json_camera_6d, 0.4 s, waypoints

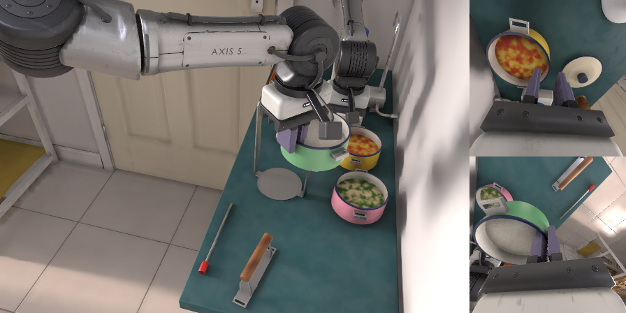R 91 -28 658, -2 74 67, -87 32 -38, 6. L 250 -76 958, -1 74 67, -96 -20 21, 26. Base. Camera 681, 1 -74 -67
{"right": {"position": [0.091, -0.028, 0.658], "rotation": [0.498, 0.588, -0.638, -0.867, 0.324, -0.378], "gripper": 0.006}, "left": {"position": [0.250, -0.076, 0.958], "rotation": [-0.283, 0.642, -0.712, -0.959, -0.195, 0.205], "gripper": 0.026}, "base": [0.000, 0.000, 0.000]}

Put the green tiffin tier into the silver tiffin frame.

{"right": {"position": [0.082, -0.092, 0.689], "rotation": [0.741, 0.457, -0.492, -0.671, 0.493, -0.553], "gripper": 0.000}, "left": {"position": [0.250, -0.076, 0.957], "rotation": [-0.283, 0.642, -0.712, -0.959, -0.195, 0.206], "gripper": 0.026}, "base": [0.000, 0.000, 0.000]}
